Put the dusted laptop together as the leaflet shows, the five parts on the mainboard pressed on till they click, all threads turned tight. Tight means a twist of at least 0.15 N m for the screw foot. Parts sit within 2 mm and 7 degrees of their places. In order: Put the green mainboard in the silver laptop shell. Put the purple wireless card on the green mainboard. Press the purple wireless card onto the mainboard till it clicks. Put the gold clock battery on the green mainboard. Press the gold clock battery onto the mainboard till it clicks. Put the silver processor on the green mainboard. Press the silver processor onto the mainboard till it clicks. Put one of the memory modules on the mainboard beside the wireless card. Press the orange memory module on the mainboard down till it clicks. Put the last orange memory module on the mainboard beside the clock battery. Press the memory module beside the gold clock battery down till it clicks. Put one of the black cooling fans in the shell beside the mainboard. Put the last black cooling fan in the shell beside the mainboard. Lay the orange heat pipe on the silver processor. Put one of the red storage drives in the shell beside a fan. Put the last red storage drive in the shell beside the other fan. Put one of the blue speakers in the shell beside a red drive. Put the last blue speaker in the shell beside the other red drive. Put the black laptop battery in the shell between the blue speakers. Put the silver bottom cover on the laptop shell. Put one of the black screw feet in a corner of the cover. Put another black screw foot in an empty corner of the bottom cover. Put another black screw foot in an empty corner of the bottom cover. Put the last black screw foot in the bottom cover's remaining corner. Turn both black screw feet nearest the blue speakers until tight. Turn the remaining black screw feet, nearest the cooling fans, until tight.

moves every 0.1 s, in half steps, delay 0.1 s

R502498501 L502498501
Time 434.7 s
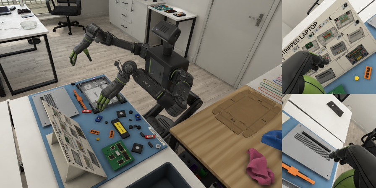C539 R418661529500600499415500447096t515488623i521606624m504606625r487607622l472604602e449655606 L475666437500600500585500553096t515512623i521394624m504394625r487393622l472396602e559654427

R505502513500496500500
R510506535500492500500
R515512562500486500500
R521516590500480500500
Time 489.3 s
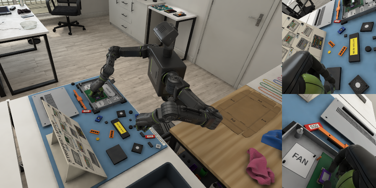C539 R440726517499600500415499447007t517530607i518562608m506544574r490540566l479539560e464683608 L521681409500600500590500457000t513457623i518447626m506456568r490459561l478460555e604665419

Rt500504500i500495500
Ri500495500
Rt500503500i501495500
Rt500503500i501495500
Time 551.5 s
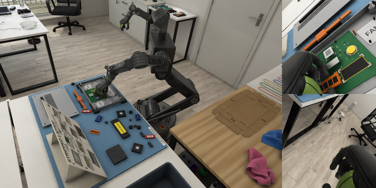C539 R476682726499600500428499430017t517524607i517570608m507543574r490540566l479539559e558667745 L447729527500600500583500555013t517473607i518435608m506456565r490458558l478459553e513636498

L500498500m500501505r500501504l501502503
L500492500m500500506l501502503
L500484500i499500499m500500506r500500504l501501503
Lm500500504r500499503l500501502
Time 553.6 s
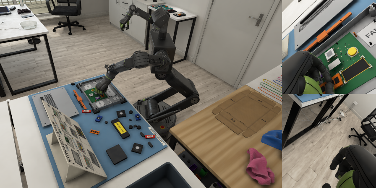C539 R476682726499600500428499430017t517524607i517570608m507543574r490540566l479539559e558667745 L447727527500600500583500555000t518462607i519448608m506457574r490460566l478461560e514635498

L503510495t500495499i500501499
L503516495t500498498i500503498l501500499
L501518498t500498498i500504498m500500497r500500497l501500497
L501524498t501496498i501505498
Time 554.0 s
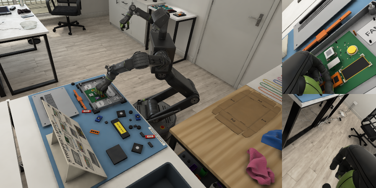C539 R476682727499600500428499430017t517524607i517570608m507543574r490540566l479539559e558667745 L447729526499600500584501554000t517460606i519449607m506457574r490460566l479461559e514635497

L504530499t502490495i502509495m500500497r500500497
L504536499t503485491i503513492m500500497r500500497l500500497
L504542499t502485492m500500497r500500497
L506542499m500500497r500500497
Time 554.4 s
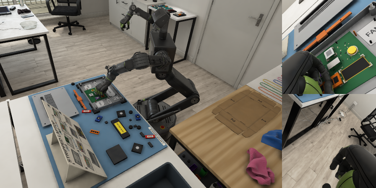C539 R477681727499600500428499430017t517524607i517570608m507543574r490540566l479539559e558666745 L447729526497600500584503554000t518460604i520449605m506456570r490460562l479461556e513636497

L495504497500500500500m500500497r500500497l501499498
Lm500500497l501499498
L495506497500500498500m500500497r500499497l501499498
Li503513492m500500497l500499498
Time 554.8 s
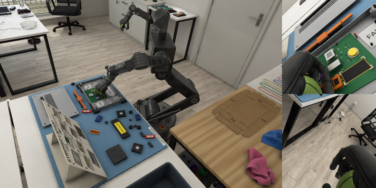C539 R476682726499600500428500430017t517524607i517570608m507543574r490540566l479539559e558667745 L446729526496600500584503554000t517460605i520450606m506456566r490460559l479460553e514637497

hold
Lm500499498r500499499
L502506500l500499499
L501502498t502486491r499499499
Lt502487491i503512491r499499499
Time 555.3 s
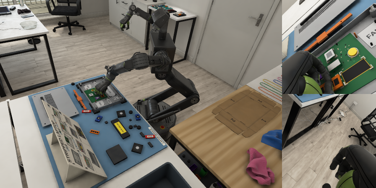C539 R476682727499600500428499430017t517524607i517570608m507543574r490540566l479539559e558667745 L446729526497600500584503554000t517459606i519450607m506455563r490459557l478459551e514636497

L501500498
L504496499500502498500t501493495i501505495m500500502r500500501l500501501
L506492499501504496500t500507500i499491500m500500504r500501506l501502506
L506490499501504496500t500515501i498482501m500502508l501502505
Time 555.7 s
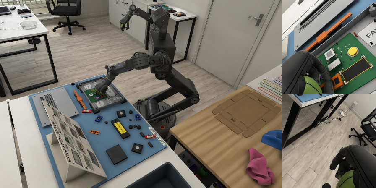C539 R476682726499600500428499430017t517524607i517570608m507543574r490540566l479539559e558667745 L447728526498600500584502553000t517459605i519449606m506455564r490459557l478459551e514636497

L506490499501504496500t500516503i498482502m500501509l500501504
Lt499512503i498488501r500500502
Lt499505500m500499504r500500502l500500502
Lr500500502
